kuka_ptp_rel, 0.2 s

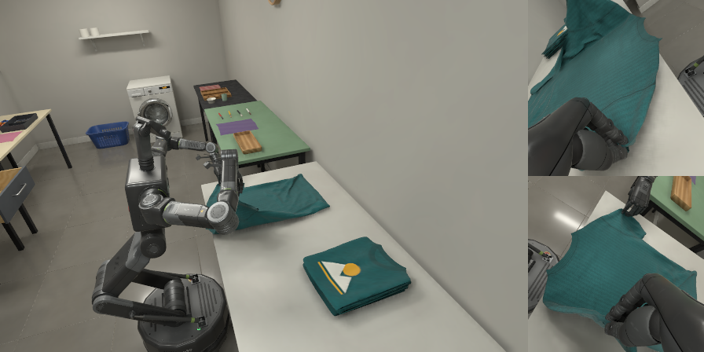R joints 102 44 -71 115 106 -90 -3, 377 -122 1017, -7 -30 -95, 20 93 -30, 0, tips 14 38 126, 20 51 126, 4 52 126, -13 47 122, -28 49 109. L joints 66 83 -71 110 116 -61 -62, 378 325 832, 0 0 -100, -21 98 0, 0, tips 14 -38 126, 23 -51 126, 4 -52 125, -13 -47 122, -28 -49 109. Torso joints 224. Base. Camera 211 -1361 1817, 22 84 -50, 95 -30 -7

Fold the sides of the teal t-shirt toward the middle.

R: PTP_REL {A1 0.48, A2 -5.47, A3 -1.36, A4 -1.62, A5 -1.63, A6 -0.14, A7 3.63}
